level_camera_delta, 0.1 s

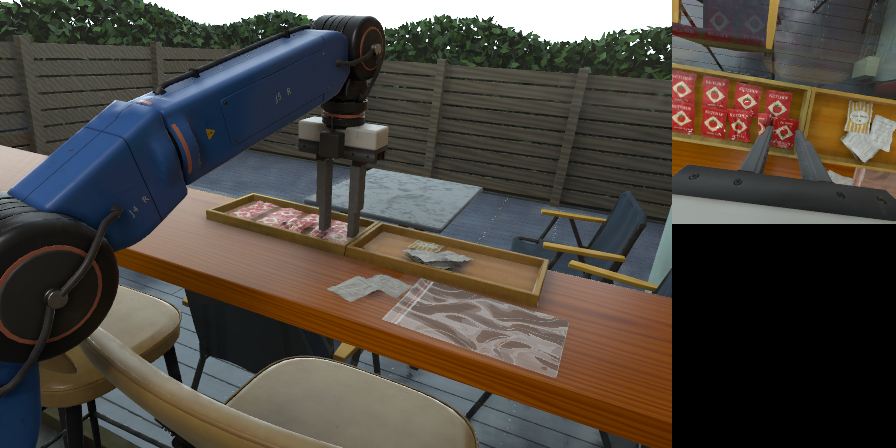R 20 273 739, 2 100 4, 89 0 -46, 40. Camera 304, 2 34 94, 100 -6 0

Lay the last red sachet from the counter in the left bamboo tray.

hold
